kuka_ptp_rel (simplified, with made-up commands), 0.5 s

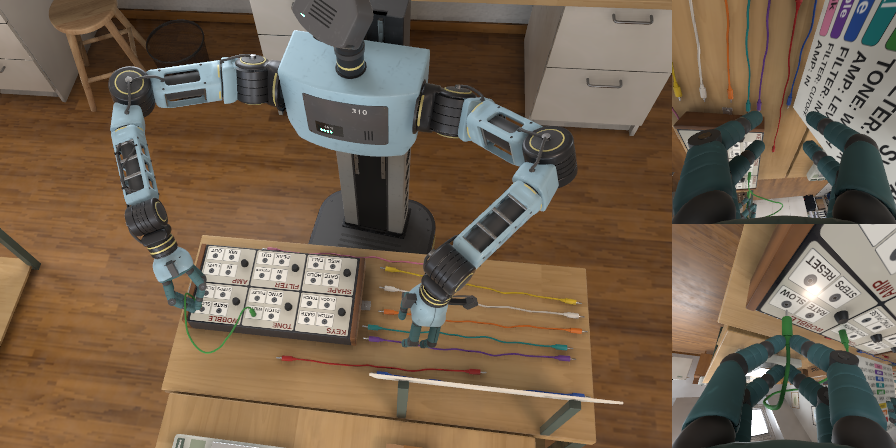R joints 117 64 -123 100 112 -40 -107, 580 -238 118, 48 45 -76, -68 74 1, 2, tips 19 -5 131, 19 13 131, -19 5 130, -19 -6 130. L joints 129 51 -124 91 -63 72 49, 546 248 183, 21 -21 -95, 94 31 14, 44, tips 19 30 131, 19 -30 131, -19 -30 131, -19 30 131. Torso joints 646. Base. Camera 965 296 1383, -45 -19 -87, -26 96 -8

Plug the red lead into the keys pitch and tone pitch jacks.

R: PTP_REL {A1 -0.13, A2 -0.01, A3 -0.05, A4 -0.02, A5 -0.02, A6 0.15, A7 -0.06}
R: GRIP(0.0)
L: PTP_REL {A1 -9.89, A2 6.68, A3 1.20, A4 -6.08, A5 -8.11, A6 0.05, A7 -16.07}
L: GRIP(44.9)
SET_torso({t1 1.1})
